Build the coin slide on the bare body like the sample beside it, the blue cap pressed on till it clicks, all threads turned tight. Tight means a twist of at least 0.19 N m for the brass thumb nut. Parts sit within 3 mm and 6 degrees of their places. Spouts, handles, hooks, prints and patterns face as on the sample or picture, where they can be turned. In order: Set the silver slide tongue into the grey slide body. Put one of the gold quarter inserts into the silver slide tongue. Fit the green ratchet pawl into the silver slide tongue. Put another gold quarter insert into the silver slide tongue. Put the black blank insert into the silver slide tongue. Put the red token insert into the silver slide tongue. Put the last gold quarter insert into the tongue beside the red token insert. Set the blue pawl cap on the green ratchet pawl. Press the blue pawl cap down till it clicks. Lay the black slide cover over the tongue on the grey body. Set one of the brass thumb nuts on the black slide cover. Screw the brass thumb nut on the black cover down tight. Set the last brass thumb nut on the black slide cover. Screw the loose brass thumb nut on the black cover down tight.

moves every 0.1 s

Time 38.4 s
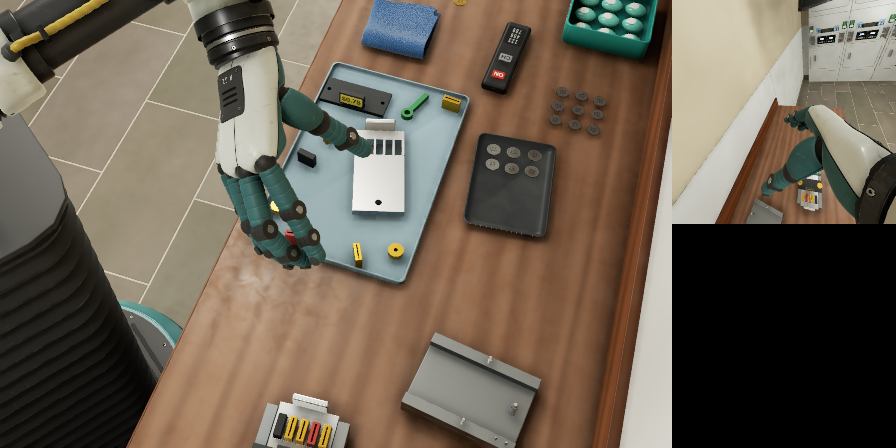C557 R498646351566571475464500407096t515488623i521606624m504606625r487607622l472604602e412621344

B486481524
B488484521
B490487517
B492490513
B495493509
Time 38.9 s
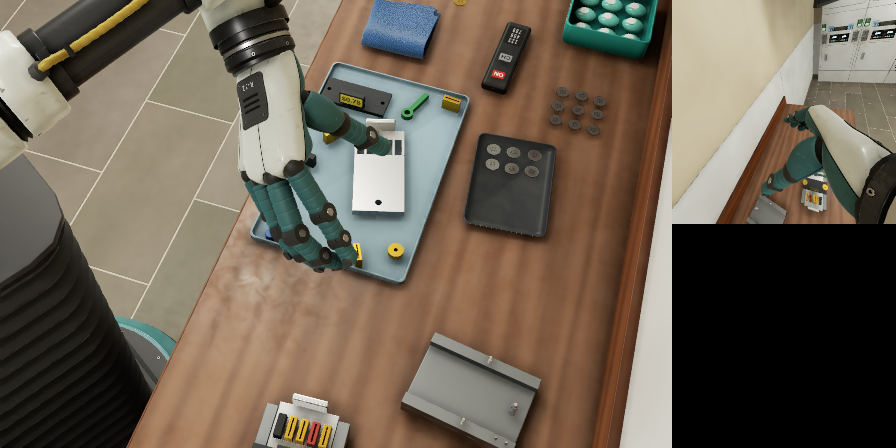C557 R503647351568571480471500404096t515488623i521606624m504606625r487607622l472604602e418621338

B497496506
hold
hold
hold
hold
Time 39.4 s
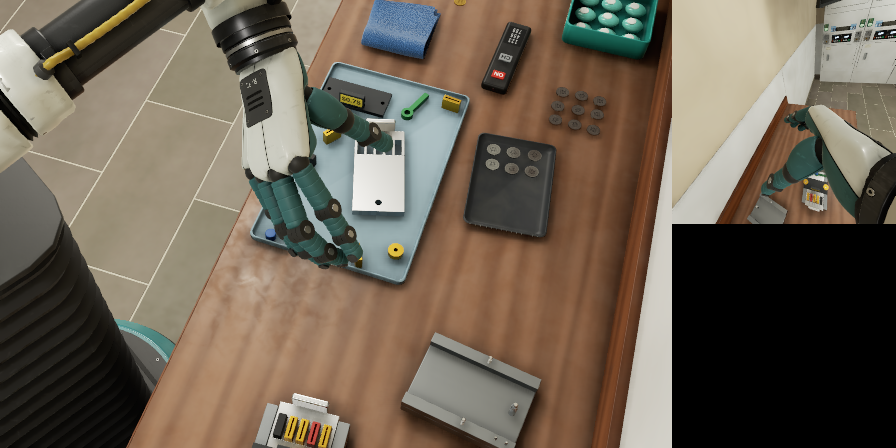C557 R504646352568571480472500404096t515488623i521606624m504606625r487607622l472604602e419621337

hold
hold
Rr500499500
Ri501500500m501500500r500480501l501492504
Ri502500500m502500500r501448487l503463506
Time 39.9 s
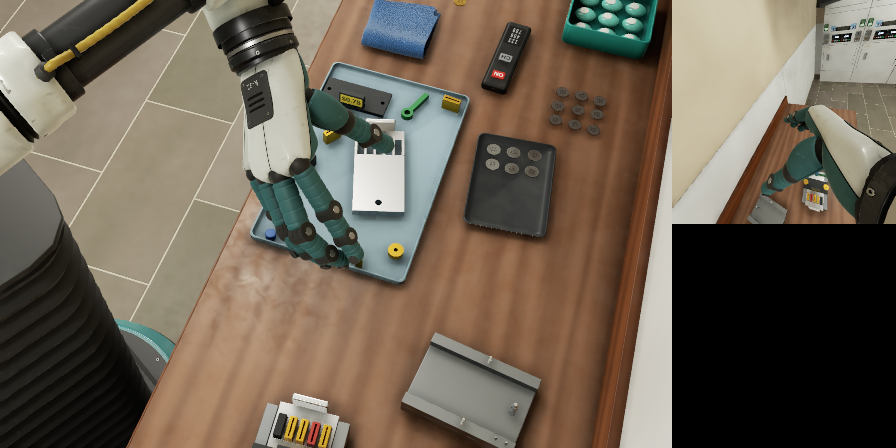C557 R504647352568571480472500404096t515488623i521606624m504606625r487601622l472603603e419621337

Ri502500500r502437457l507439486
Rr502458447l506447460
Rr502486461l505473456
Rr501499487l501496474
Rr500500498l500500491
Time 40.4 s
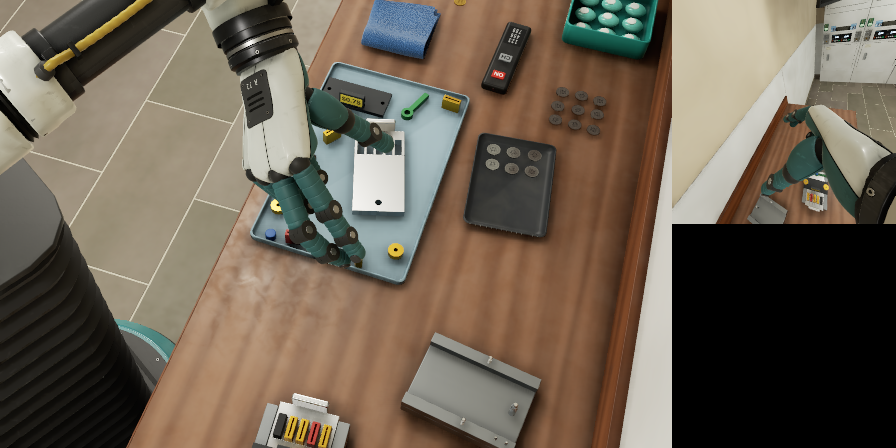C557 R504647352568571480472500404096t515488623i523606624m506606625r490540569l479538565e419621337

Rr500500498
R500499502l500500498
R501501502501499500500l500500498
R503503503502498500500r500500498
R505505504503497500500l500500498
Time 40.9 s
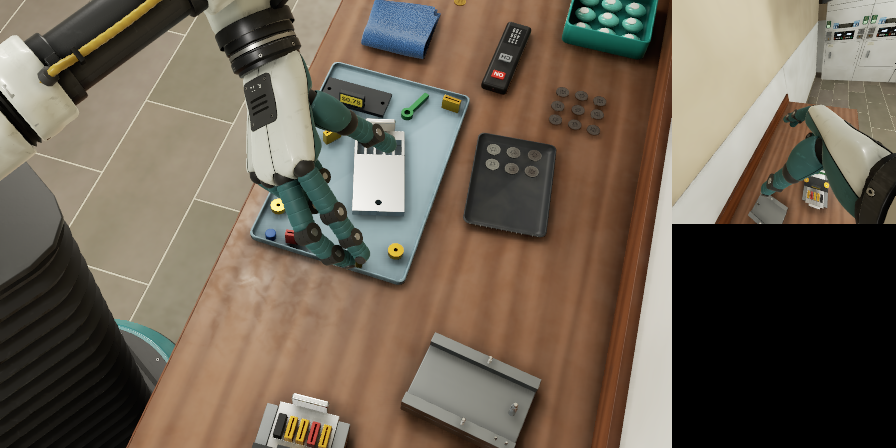C557 R505648353568571483474502403096t515488623i523606624m506606625r490540567l479538561e419622337

R508507506504496499500
R510510508505494499500l500501499
R512512509506493499500
R513514511507492499500
R514516513508492499500
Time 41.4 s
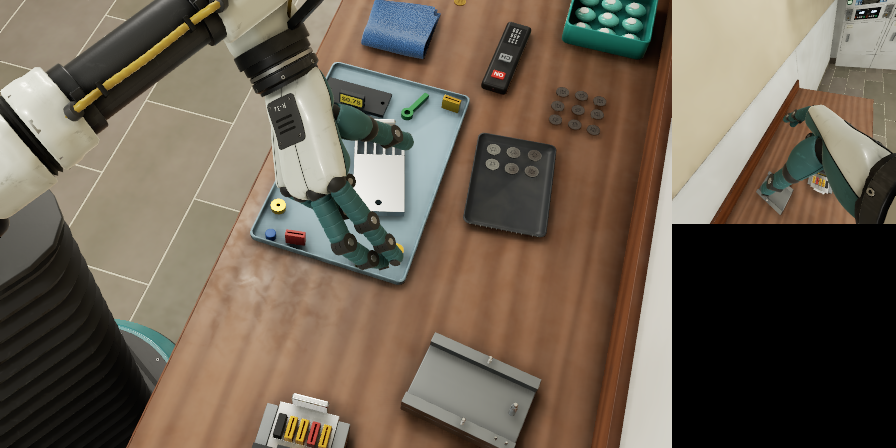C557 R511655357570571498485512402096t515488623i523606624m506606625r490540566l478539560e422626333

R515518516510491499500
R517519519511489499500
R517519521513488498500
R517520523514488497500
R516520526516488497500
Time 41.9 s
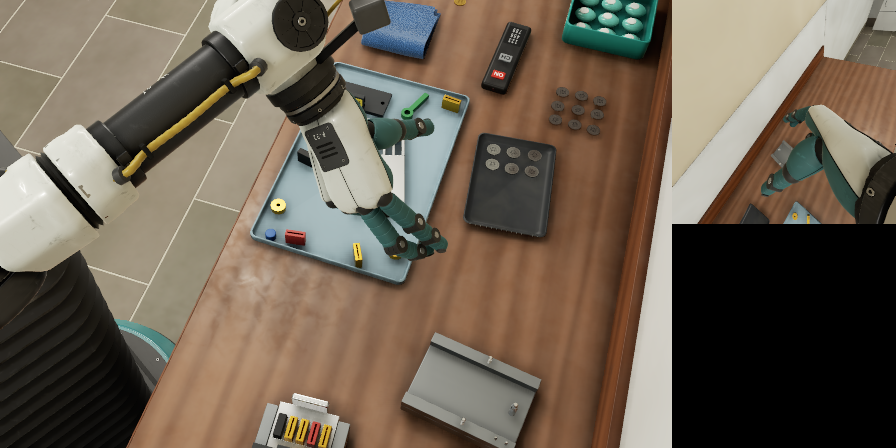C557 R520665368570566527505534406096t515488623i523606624m506606625r490540566l478539560e428634328

R516520530517488497500
R515518534519488497500
R513517536520487496500
R511514538522487495500
R510512540524487495500
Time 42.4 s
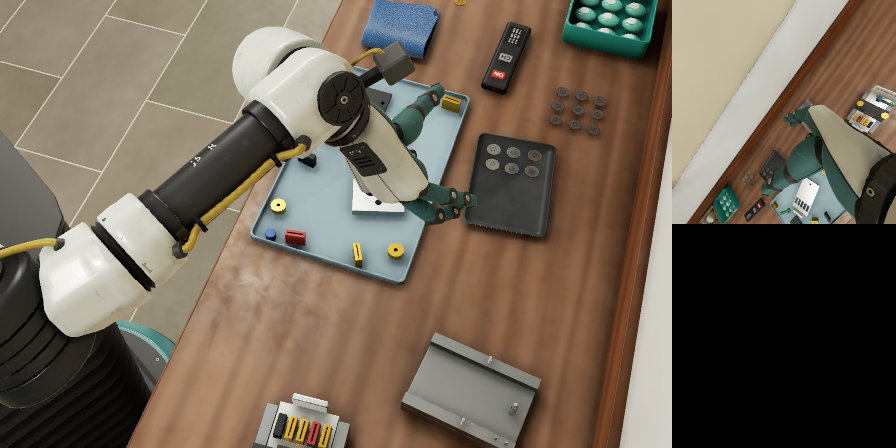C557 R527674387563545563527563427096t515488623i523606624m506606625r490540566l478539560e435646322

R508508541525488495500
R506504542527489495500
R504499542529489495500
R502494540530490495500
R500490537531491494500
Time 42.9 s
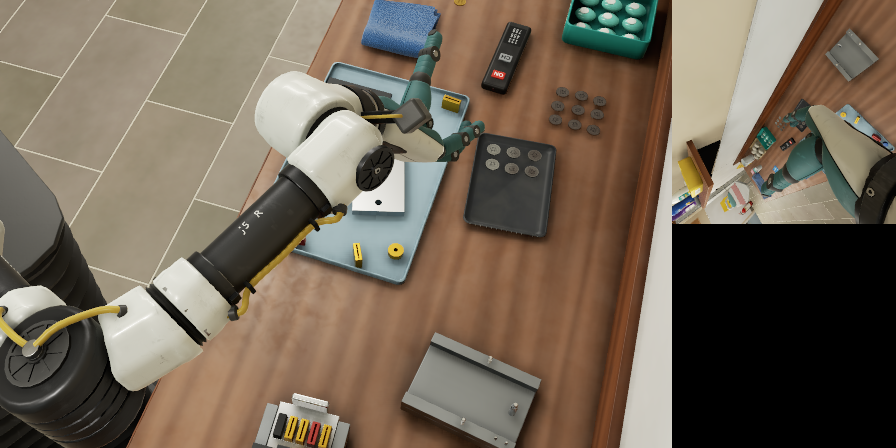C557 R530673409551502586543586472096t515488623i523606624m506606625r490540566l478539560e442664319

R499485534533492494500
R497481530535493495500
R497478524536494496500e512554504
R497476518537496496500e512557507
R497475511538497496500e510555511
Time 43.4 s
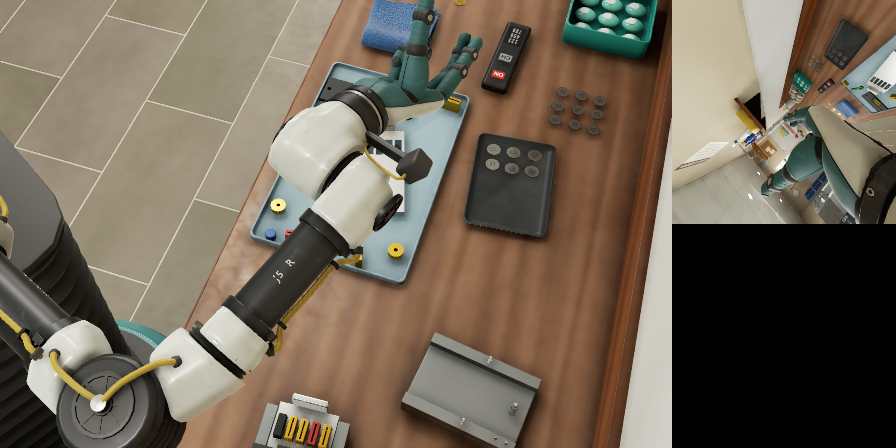C557 R528661420541445573550580532096t515488623i523606624m506606625r490540566l478539560e448687320

R497476504539499497500
R498478496539500499500
R498479490540501499500
R499484483540503501500
R499490478541505502500
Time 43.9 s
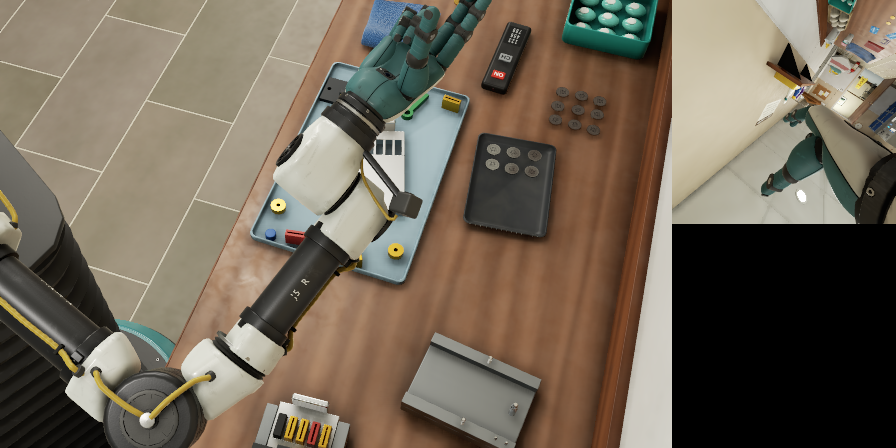C557 R528650412541411520552541575096t515488623i523606624m506606625r490540566l478539560e451712328

R499496474541506503500
R500504470541507505500
R501510465541508506500
R502516463541509508500
R503521462541510510500
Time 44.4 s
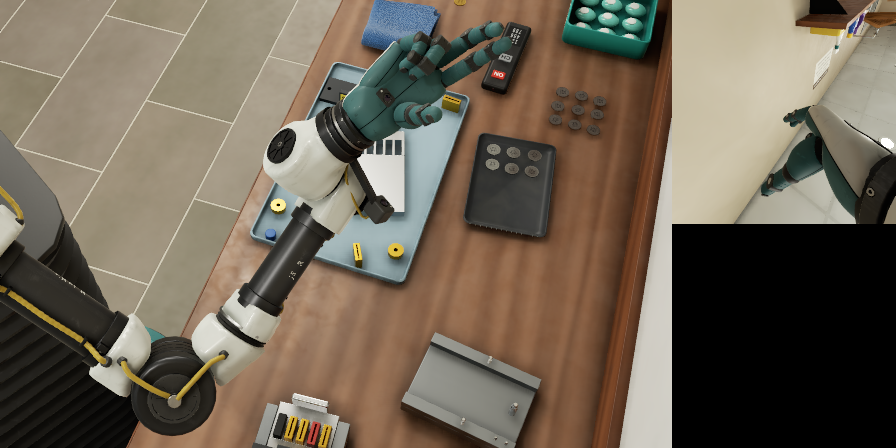C557 R530656392549428451561489578096t515488623i523606624m506606625r490540566l478539560e449733345

R505525465541509514500
R508527470541508518500
R512527480541505521500
R514524494538501524500
R514518510533495525500
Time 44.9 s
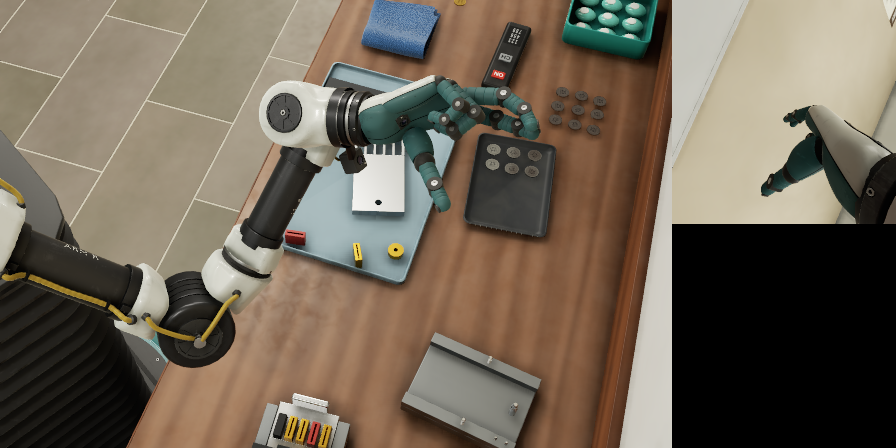C557 R536673380558496418576467556096t515488623i523606624m506606625r490540566l478539560e452740370

R511511524527490524500
R508506536524485523500
R505505550523481523500
R501511567525479523500
R498524582528481524500
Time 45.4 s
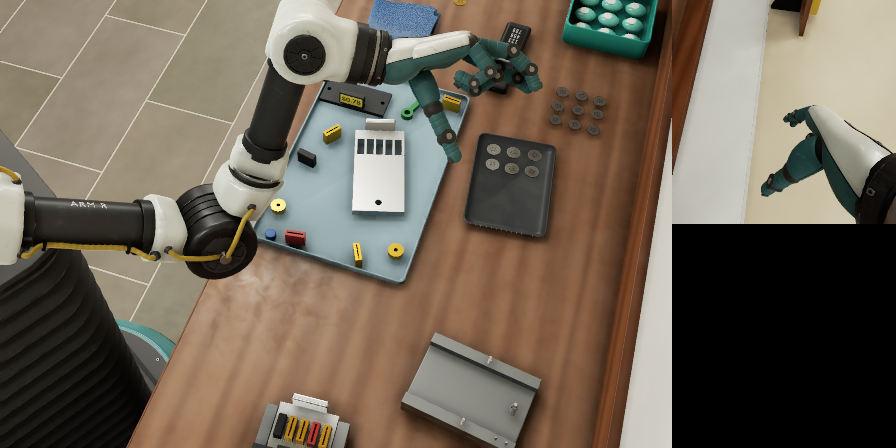C557 R540682407567554449571473565096t515488623i523606624m506606625r490540566l478539560e457729396

R496539582529489524500
R495547569526499522500
R494550554522506518500
R493550544518509515500
R492548537515511513500
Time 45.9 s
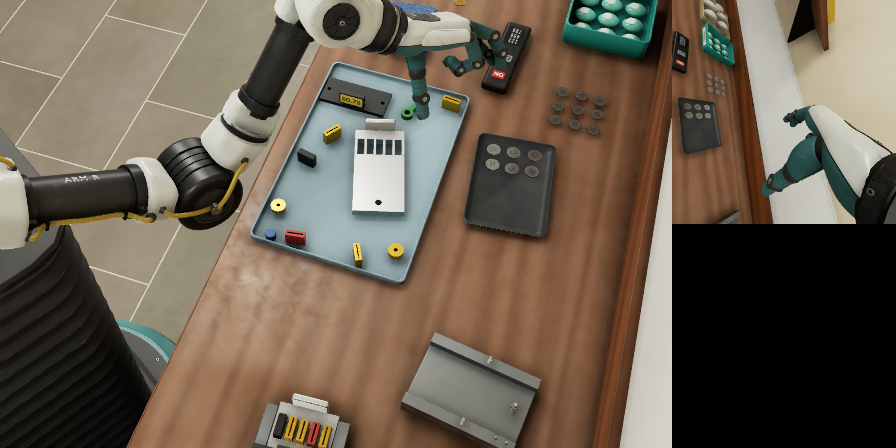C557 R537708439541588477582475551096t515488623i523606624m506606625r490540566l478539560e451728413

R490547534513512512500
R489545531511512511500
R488543529510512510500
R488541525509511508500
R487539523508511507500
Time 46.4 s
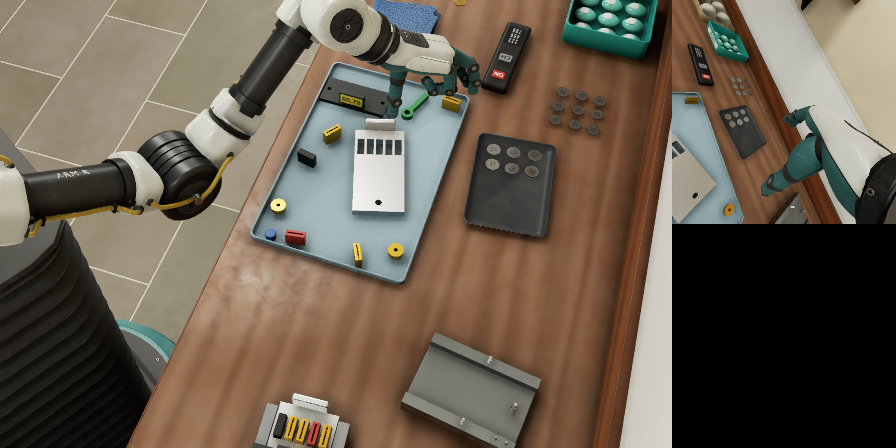C557 R531732454520597488595484528096t515488623i523606624m506606625r490540566l478539560e442733420

R486537521507511507500
R486533520505510506500
R486531518505509505500
R486529517505508505500
R486526515504508504500
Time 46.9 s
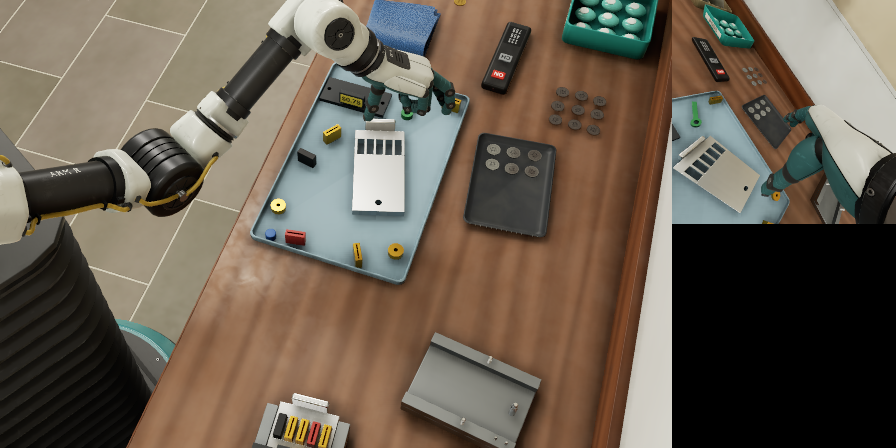C557 R524750464508600495599492511096t515488623i523606624m506606625r490540566l478539560e435737424

R487522513503507503500
R487520512503506503500
R488518510503506503500
R489515509502505502500
R491512507501504502500
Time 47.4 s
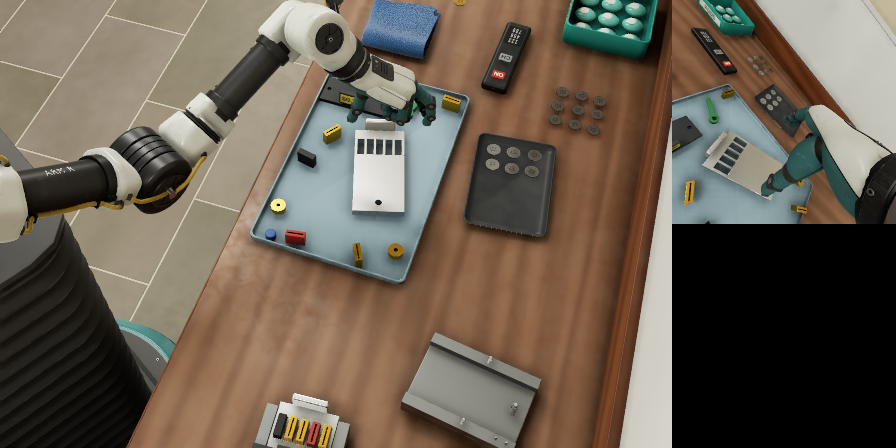C557 R518760470503600499600497500096t515488623i523606624m506606625r490540566l478539560e430739427

R493508505501503501500
R494506504501502501500
R495504503
R496502502
R498500501500501500500
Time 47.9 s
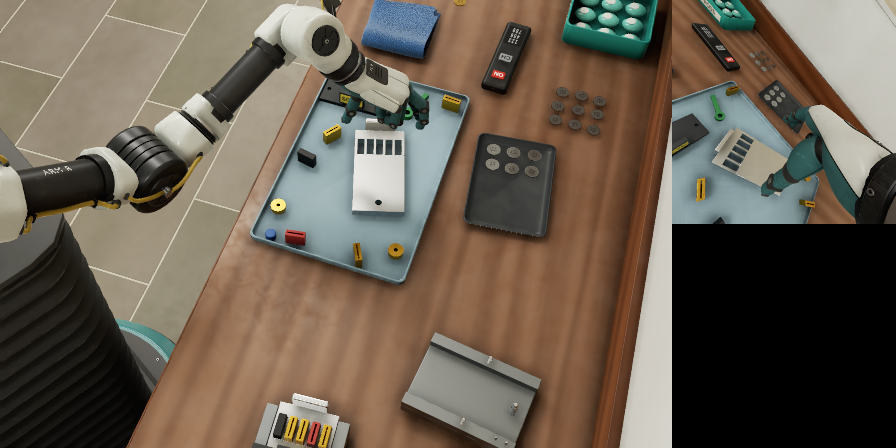C557 R516763471502600500600498497096t515488623i523606624m506606625r490540566l478539560e429739427

hold
R499497500
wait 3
R498498500
R497496500
hold
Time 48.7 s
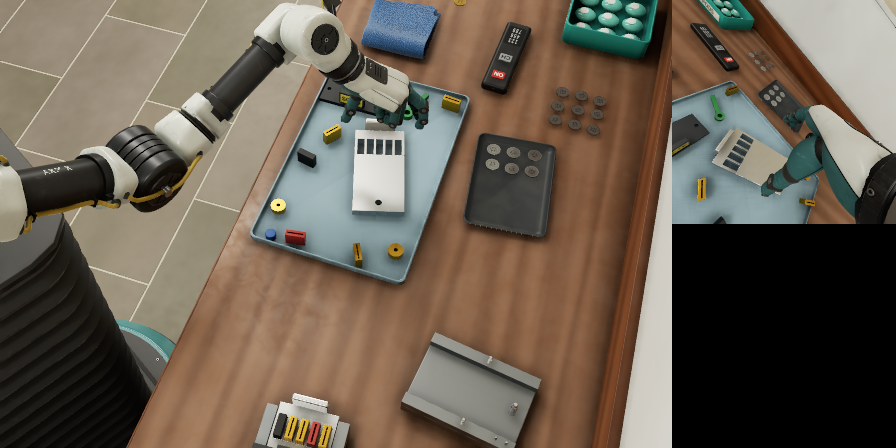C557 R516763472502600500600498496096t515488623i523606624m506606625r490540566l478539560e429739428

hold
hold
R499512500
R499528500
R498543499500499500500
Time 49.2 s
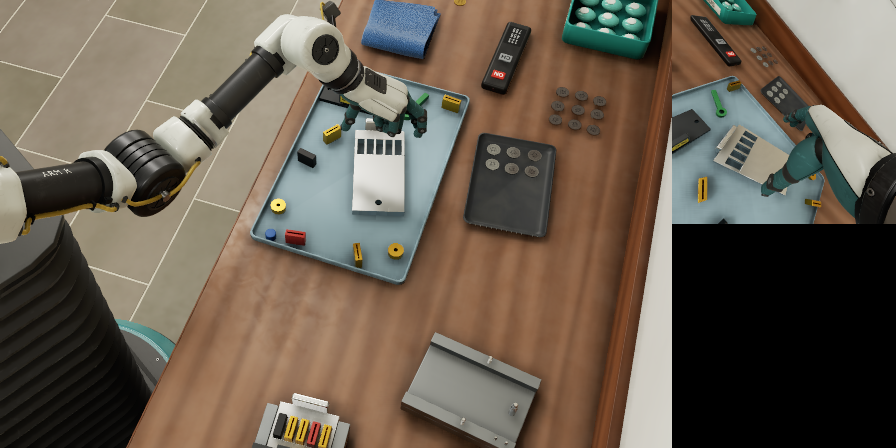C557 R516771472502600499600498496096t515488623i523606624m506606625r490540566l478539560e428740427

R498548500
R498546500501500500500
R499538500
R499522500
hold
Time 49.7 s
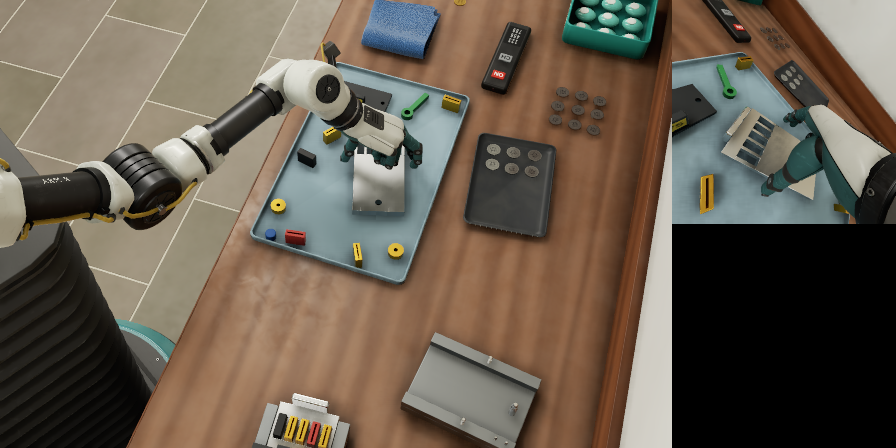C557 R516790472501600500600499497096t515488623i523606624m506606625r490540566l478539560e426744424

hold
R498498500
hold
R498500500
R499502499
R499503499
R499504499500500499500
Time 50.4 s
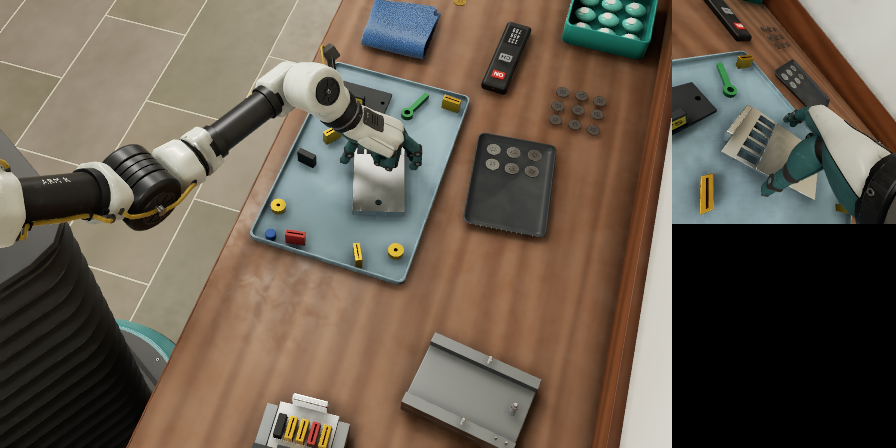C557 R516791471501600500600499497096t515488623i523606624m506606625r490540566l478539560e426745423

R498504500
R498504500
R499504500
R499504499
R499504500
